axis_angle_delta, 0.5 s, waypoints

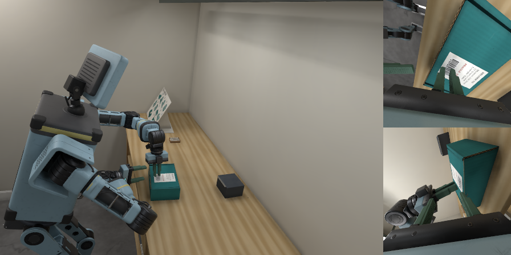R 368 -33 982, 96 24 -12, -13 3 -99, 60. L 449 -13 951, 1 -17 -99, 100 8 0, 12. Base. Camera 123 -1113 1754, 38 83 -41, 92 -37 10

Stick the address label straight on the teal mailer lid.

right position: 0.0 0.0 0.1; rotation: 0.34 -0.94 -0.08 0.1
left position: -0.6 8.8 5.5; gripper: 6.1
base: 0.0 0.0 0.0
